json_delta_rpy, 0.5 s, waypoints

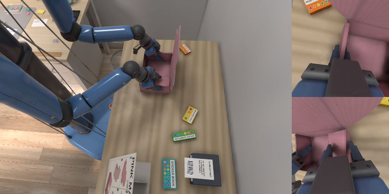R 462 20 819, 52 19 -83, 1 -97 -22, 55. L 482 223 767, 52 -6 -85, -13 -99 0, 14. Base. Camera 430 -447 1591, -4 45 -89, 100 -1 -5

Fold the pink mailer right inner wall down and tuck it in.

{"right": {"position": {"x": -4.3, "y": -9.3, "z": -33.8}, "rotation": {"roll": -10.5, "pitch": -1.4, "yaw": -6.3}, "grip": 0.25}, "left": {"position": {"x": 0.8, "y": -1.9, "z": -10.2}, "rotation": {"roll": -0.3, "pitch": -1.3, "yaw": 0.3}, "grip": 0.10}, "base": {"forward": -0.5, "left": -0.1, "turn_left": 0.0}}
